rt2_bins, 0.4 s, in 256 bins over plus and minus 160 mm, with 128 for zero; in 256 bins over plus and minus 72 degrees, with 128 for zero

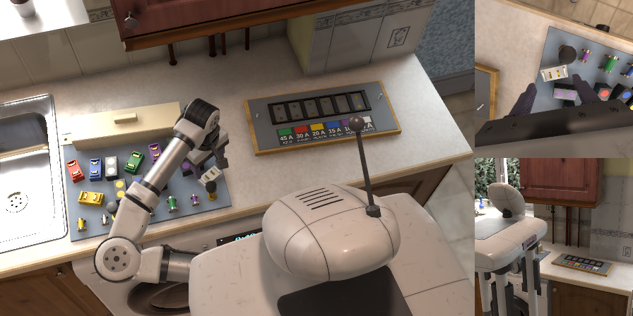R 609 82 87, 0 -1 -100, -44 90 -1, 70. Base. Camera -58 200 1252, 49 -14 -86, -30 -95 -1

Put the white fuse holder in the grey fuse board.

0 128 129 124 128 128 128 93 128 128 128
